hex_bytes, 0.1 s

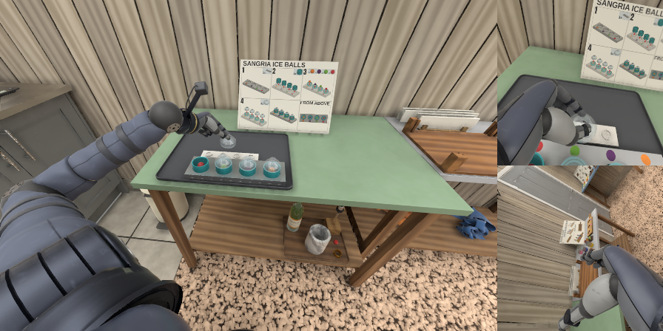R 503 20 23, 13 -7 99, 95 29 -10, 96, tips 15 -12 123, 21 106 124, 4 106 125, -13 107 122, -28 104 102. L -77 326 539, 67 72 19, 27 0 -96, 6, tips 15 -31 125, 16 -59 127, 7 -44 64, -10 -42 57, -22 -42 52. Base. Head 34 41. Camera 447, 0 65 76, 100 0 0

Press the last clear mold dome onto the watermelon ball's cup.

80080080080080080000080080080080080080080080080080080080080080080075A84775C8217F67DDFFF8017EC7F980580E7FA8007F37F2800800800800800800800800800800800
